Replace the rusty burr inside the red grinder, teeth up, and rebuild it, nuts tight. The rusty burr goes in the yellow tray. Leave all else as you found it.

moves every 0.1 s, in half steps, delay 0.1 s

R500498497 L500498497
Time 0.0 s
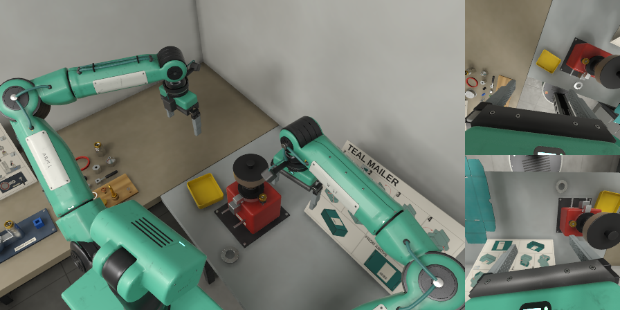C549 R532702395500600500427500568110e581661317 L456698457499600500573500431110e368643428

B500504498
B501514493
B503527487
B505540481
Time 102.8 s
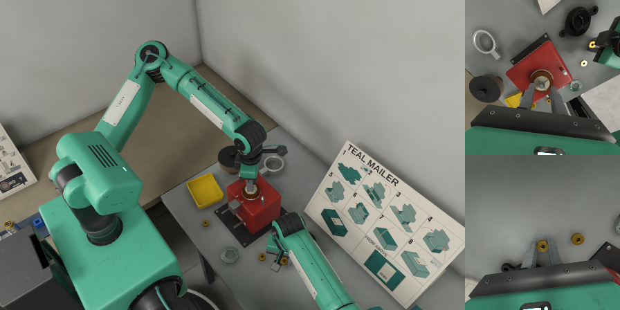C549 R529780383500600501403500526023e559718295 L504738429500600500484500401032e437662489

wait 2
L497498502
hold
L497500502
hold
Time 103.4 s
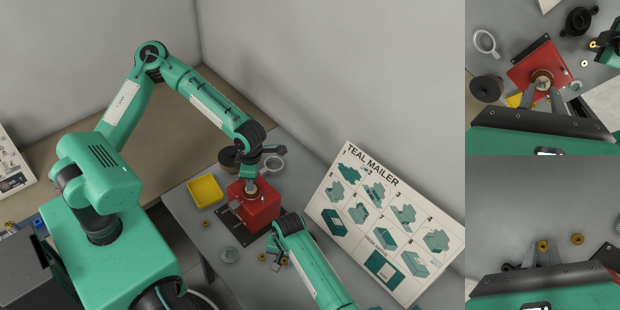C549 R529780383500600501403500526023e559718295 L504738429500600500484500401032e436662489

hold
hold
R498502501 L499518498
R498500501 L502536499e513512498
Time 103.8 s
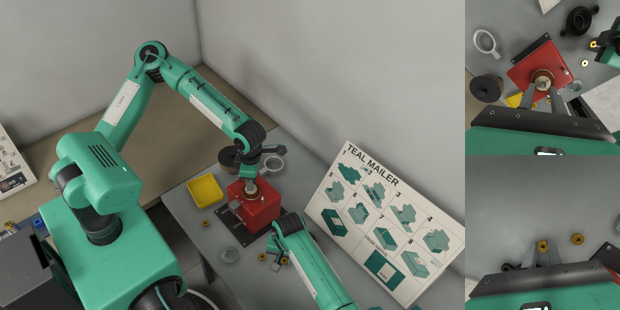C549 R529780383500600501403500526023e559718295 L504738429500600500484500401032e436662489

L500530500e510510497
L498512501502500499500
L497504500
L497500500
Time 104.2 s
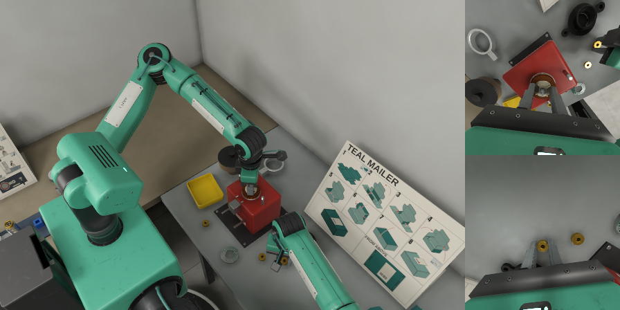C549 R529780384500600501403500526023e559718296 L505744429500600500484500401032e438664489

hold
R497500500500500500510 L497500500500500500485
R497500500500500500508
hold
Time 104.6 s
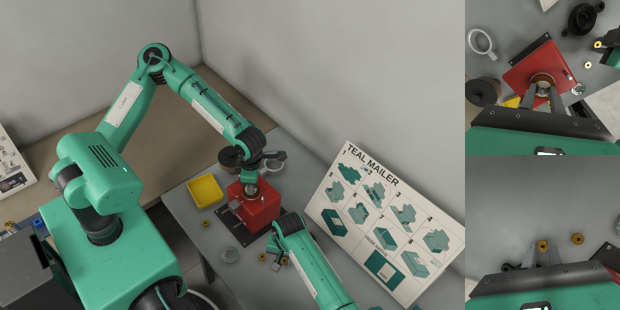C549 R529780383500600501404500526031e559718295 L504744429500600500484500401022e438663489

L498500501
R498490501 L498494501
R498478501 L497484500
R498458501500504500500 L498466501
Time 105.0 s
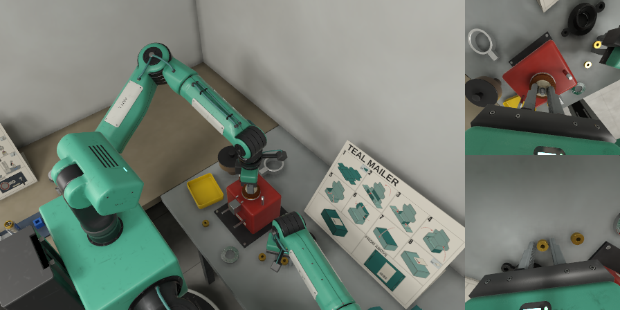C549 R529778384500600501403500526031e559717296 L504742429500600500484500401022e438663489

R496432501500508500500 L497446502
R493414508499514498500 L493438518
R489406518499520498500 L490442540e462484516
R482406530500522500535 L485456568e450494527
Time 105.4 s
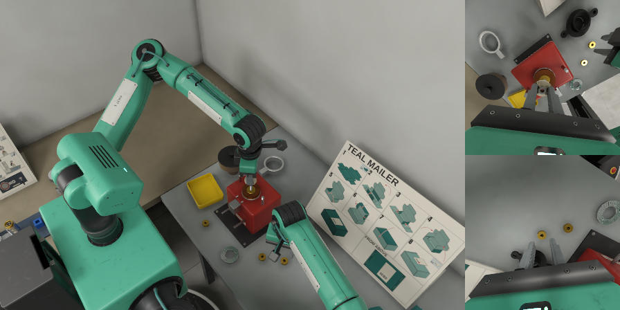C549 R528761385501600500407500536031e560710298 L504731433500600500484501401022e432659490

R478410541500524500500 L480470591e442506535
R472416550498524501500 L479484603e437516539
R468422558500524500500 L479492607e438522538
R465430563500524500500e499454583 L479498607e443526534
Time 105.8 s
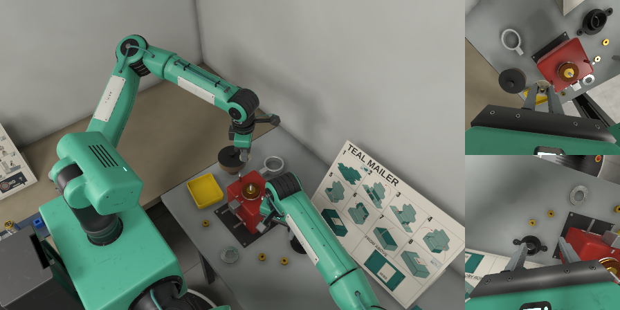C549 R524745394500600500413500550066e561703308 L500727451500600500484500401022e422660496

R462436570500524500500e493454589 L478502605e446526532
R458446575500524500500e487460594 L478506605e450526527
R456456579500524500500 L480508604e455526523
R458472581500522500500 L479508597e461524518
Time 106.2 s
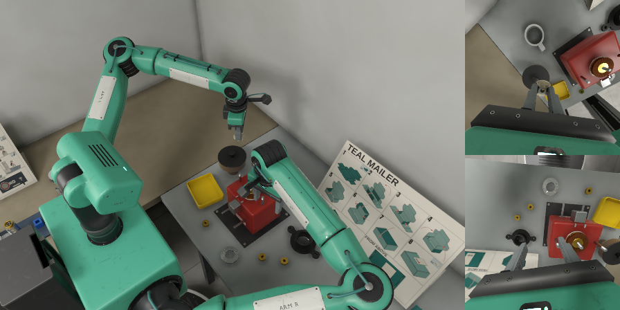C549 R514731412500600500426500567066e558691332 L495728477500600500484500401022e406667504

R458488581502522499500 L483506585
R462514570502522499500 L486504562
R472536553503520500500 L492502540
R482546530501514502500 L497498520
